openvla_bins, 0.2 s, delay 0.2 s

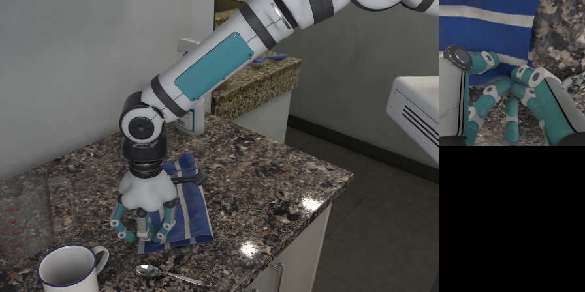R -134 169 798, -4 86 51, -65 37 -66, 38, tips 0 -38 147, 12 -4 148, 1 5 143, -22 30 146, -6 -4 144. Camera 583, 4 -86 -51

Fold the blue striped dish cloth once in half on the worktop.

127 129 128 127 124 132 69 128 128 128 128 128 128 128 128 128 128 128 128 128 128 128
